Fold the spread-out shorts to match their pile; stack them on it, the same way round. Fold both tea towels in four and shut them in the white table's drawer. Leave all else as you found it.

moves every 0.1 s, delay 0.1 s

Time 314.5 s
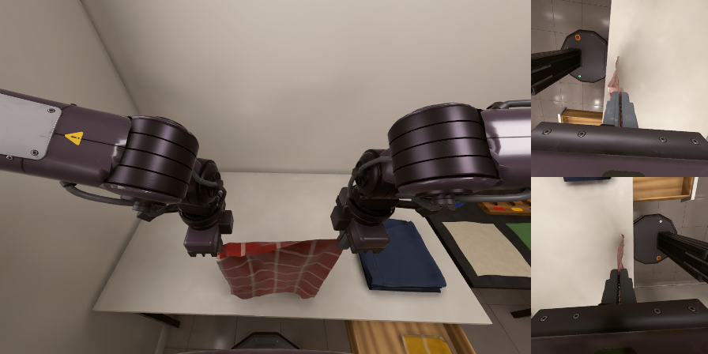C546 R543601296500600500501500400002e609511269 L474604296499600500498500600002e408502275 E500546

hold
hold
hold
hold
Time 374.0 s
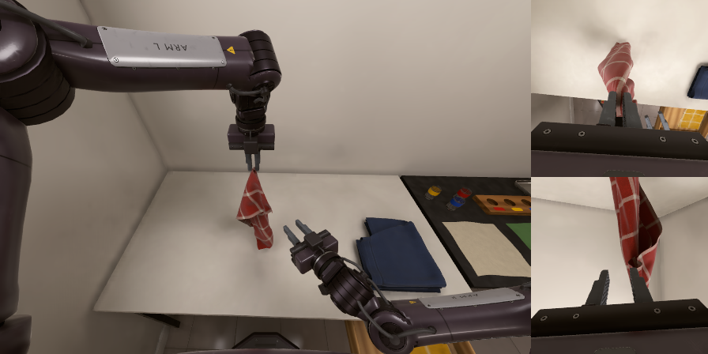C546 R518624322458530585411502455030e620579265 L491594350500600500600500501009e439511295 E500546

R492498498504509504500 L499498504
R496499498502505502500
hold
hold
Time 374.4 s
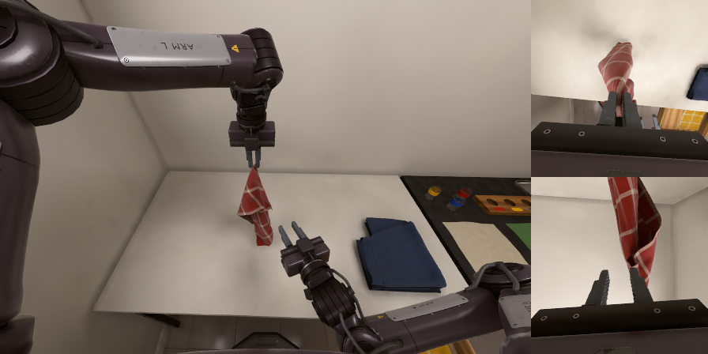C546 R515624321466525591406500465030e610593269 L492593352500600500600500501009e442512295 E500546

hold
hold
hold
hold
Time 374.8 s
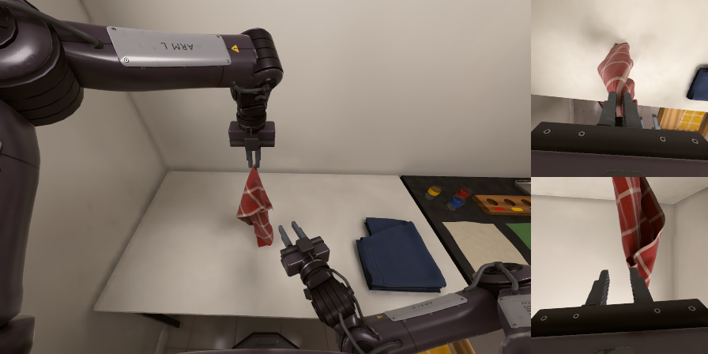C546 R515624321466524591406500465030e609593269 L492593352500600500600500501009e441512296 E500546

hold
hold
hold
hold
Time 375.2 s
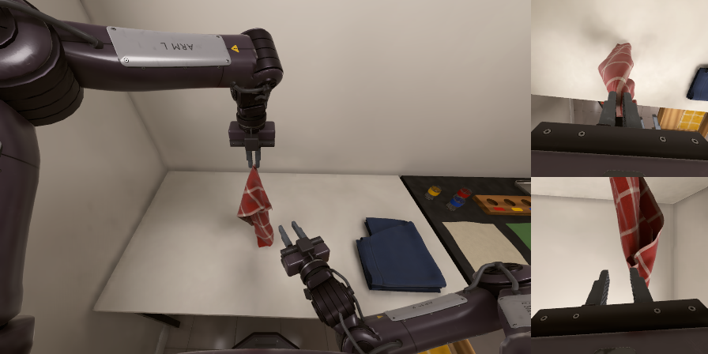C546 R515624321466524591406500465030e609593269 L492593352500600500600500501009e441512296 E500546

R498499499 L498499498
hold
hold
R498499498
